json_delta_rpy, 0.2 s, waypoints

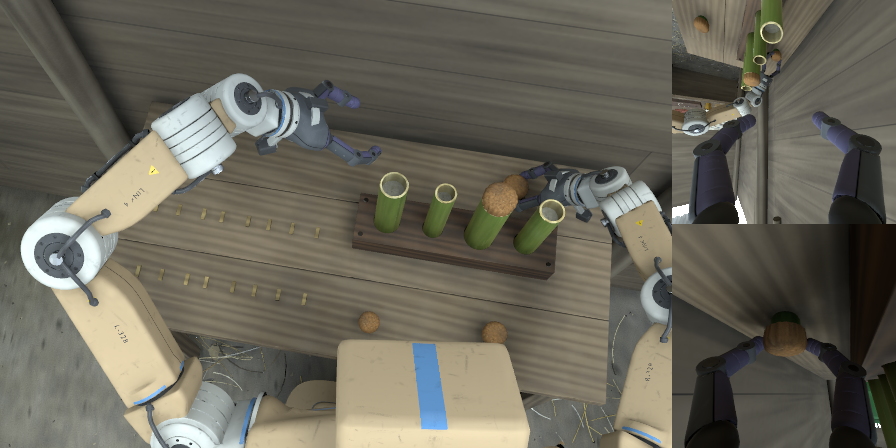R 615 -182 799, 30 54 -79, -87 49 0, 44, tips 0 -29 145, 0 31 146. L 479 129 1197, 37 -64 -67, 87 50 0, 67, tips 0 42 146, 0 -41 146. Base. Camera -6 85 2091, 35 6 -94, 17 -99 0

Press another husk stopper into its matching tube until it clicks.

{"right": {"position": {"x": -0.1, "y": -0.2, "z": 5.3}, "grip": 0.23, "thumb": {"thumb_x": 0.0, "thumb_y": 32.0, "thumb_z": -13.1}, "index": {"index_x": 0.0, "index_y": -48.1, "index_z": -24.0}}, "left": {"position": {"x": 0.0, "y": -0.2, "z": 0.0}, "thumb": {"thumb_x": 0.0, "thumb_y": -0.1, "thumb_z": -0.4}, "index": {"index_x": 0.0, "index_y": -0.7, "index_z": 0.0}}}
